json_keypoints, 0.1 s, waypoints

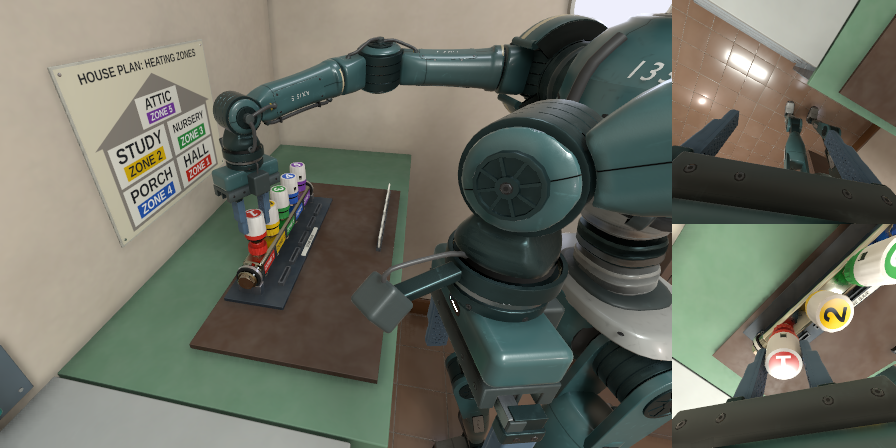R 606 -144 155, 0 0 -100, -72 -70 0, 40. L 370 270 236, 0 0 -100, 0 -100 0, 110. Base. Camera 488 437 520, -6 -84 -54, -100 7 0
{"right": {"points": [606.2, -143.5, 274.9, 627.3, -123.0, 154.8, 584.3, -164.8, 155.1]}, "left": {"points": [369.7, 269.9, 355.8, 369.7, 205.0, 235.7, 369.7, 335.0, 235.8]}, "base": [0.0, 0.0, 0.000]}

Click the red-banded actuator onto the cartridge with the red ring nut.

{"right": {"points": [606.1, -143.4, 273.7, 623.9, -126.2, 153.6, 587.7, -161.3, 153.8]}, "left": {"points": [369.6, 269.9, 355.8, 369.6, 205.0, 235.7, 369.6, 335.0, 235.8]}, "base": [0.1, 0.5, 0.001]}
